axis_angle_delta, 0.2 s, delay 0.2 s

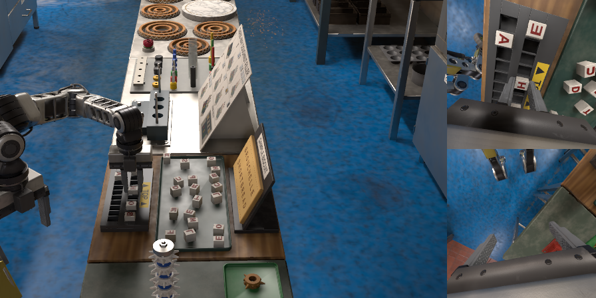R 404 -3 230, 0 0 -100, 0 100 0, 110. L 244 448 39, 0 1 -100, 75 66 1, 27. Base. Camera 1329 -547 1020, -53 68 -51, 78 62 2

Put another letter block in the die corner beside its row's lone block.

right position: 0.0 0.0 0.0
left position: 0.0 0.0 0.1; rotation: 0.27 -0.87 -0.41 0.1; gripper: 4.0
base: 0.0 0.0 0.0
